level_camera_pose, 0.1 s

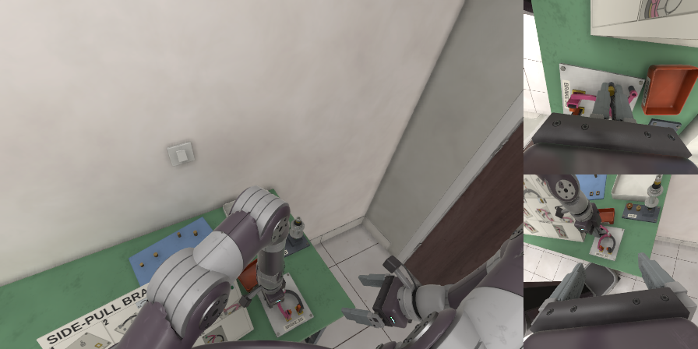R 236 654 239, -55 75 36, 62 8 78, 94. L 24 865 308, 1 100 0, -44 1 90, 11. Base. Camera 909, 0 70 72, 100 0 0
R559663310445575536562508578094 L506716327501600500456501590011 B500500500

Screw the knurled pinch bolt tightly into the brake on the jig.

R559663310445575536562507578094 L506716327501600499456501590000
